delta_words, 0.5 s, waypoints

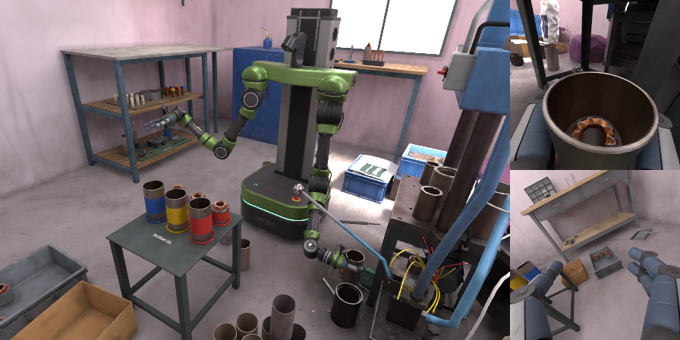R -531 511 1506, -62 14 -77, -71 31 63, 95, tips 0 -57 146, 12 56 147, -12 56 147. L 524 947 1004, 99 9 9, 9 -1 -100, 29, tips 0 30 143, 12 -16 143, -12 -18 144. Base. Camera 1119, 2 45 89, 100 -4 0

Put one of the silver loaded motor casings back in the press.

R right 0 tipaway 0 open 1t500500500i500500500m500500500 L right 189 up 41 away 90 tipnear 8 ccw 26 tipright 5 close 15t500470488i500517494m500520493 B500500500
